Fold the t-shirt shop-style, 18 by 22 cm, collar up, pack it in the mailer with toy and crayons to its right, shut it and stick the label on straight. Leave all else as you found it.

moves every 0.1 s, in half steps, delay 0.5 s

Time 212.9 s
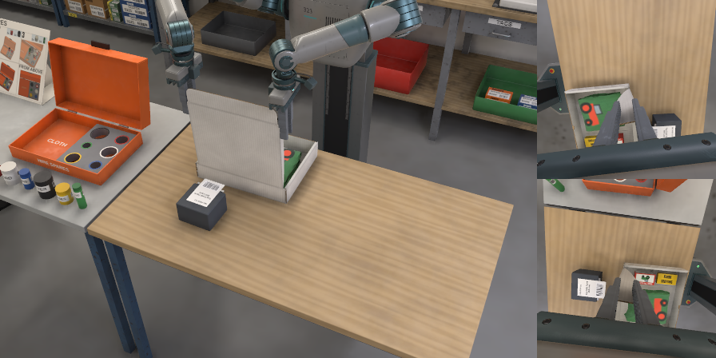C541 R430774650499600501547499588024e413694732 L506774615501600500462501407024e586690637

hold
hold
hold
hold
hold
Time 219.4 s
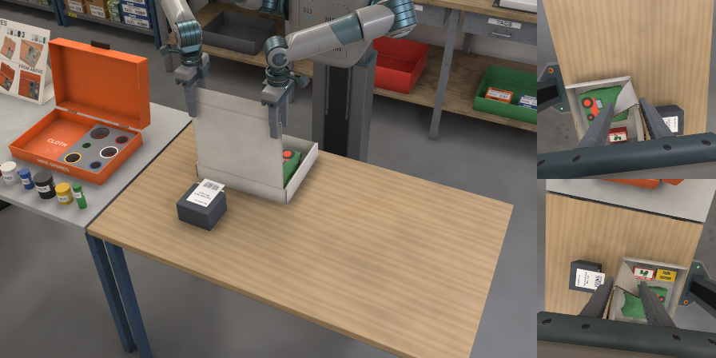C541 R437773649500600500541500591065e414693730 L501773619499600500458500409065e583689638

hold
hold
R503466501 L529498487493506503497
R504436498 L553496471485514507494
R505412498 L567494465480522509500
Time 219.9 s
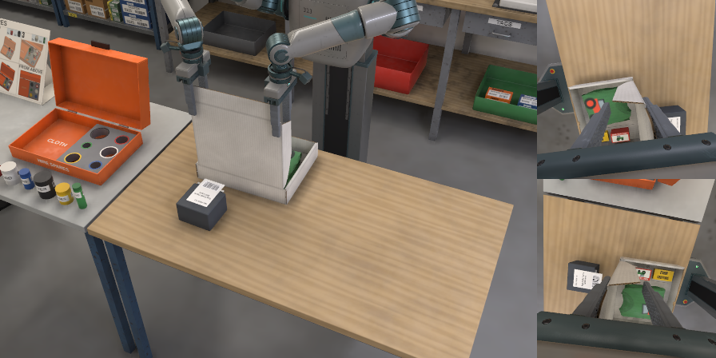C541 R437773652500600500542500591066e413693733 L503772621500600500458500409066e585688638

R508408498 L564492466476524511490
R507412497 L551494481474528510500
R506416495 L536494497470530511490
R510422493 L530494517468534512500
R513426494 L530492537468534512490
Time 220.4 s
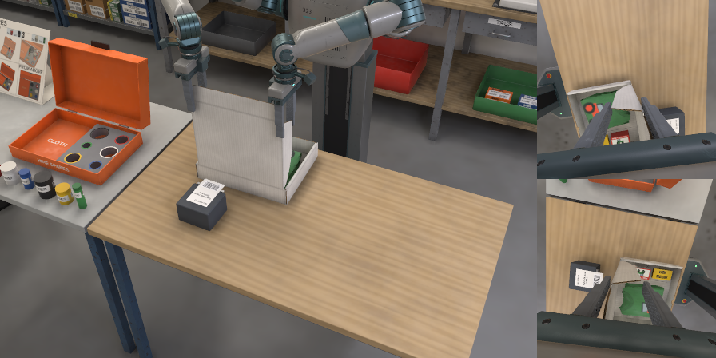C541 R437767651500600500542500591065e413691733 L507773618498600496454495411060e589687638

R516438493 L533490549468534512500
R519452489 L534490555468534512490
R525468478 L528492551468534512500e559484519
R528480465500500500497 L521494545468536512495e552494513
R536490448 L507496539470536511500e542514501
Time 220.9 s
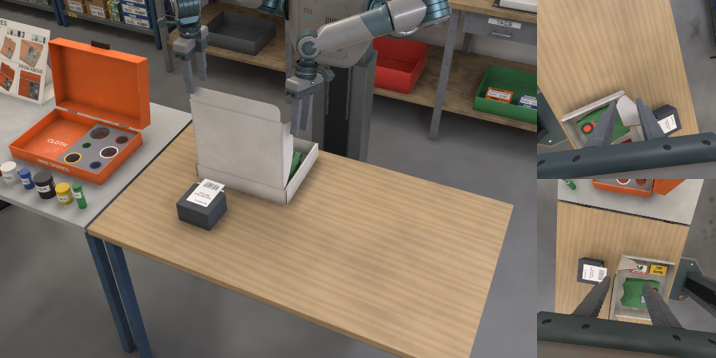C541 R438750650500600500542500591065e418685734 L516772616488597478438475426030e605684639

R539494432 L492496535470536511495e533534485
R547496419 L472496535468534512500e509540476
R548498412 L458498537468534512500e490546469
R548496417 L440498543468534512500e472560458
R544498427498500501497 L429498548468536512490e460566455
